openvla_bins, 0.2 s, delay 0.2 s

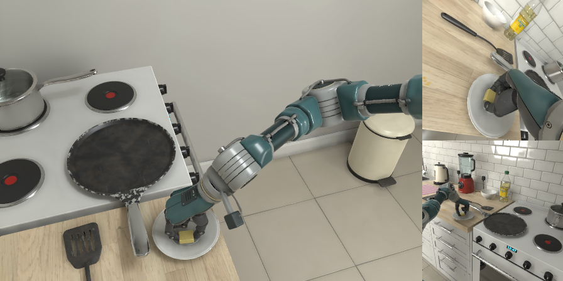R -55 206 870, 0 71 71, -99 8 -8, 16, tips 15 24 124, 15 68 125, 6 43 73, -10 40 65, -21 39 59. Camera 1688, 0 -71 -70

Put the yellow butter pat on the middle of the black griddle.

119 107 127 128 133 133 33 128 128 128 128 128 128 128 128 128 128 128 128 128 128 128
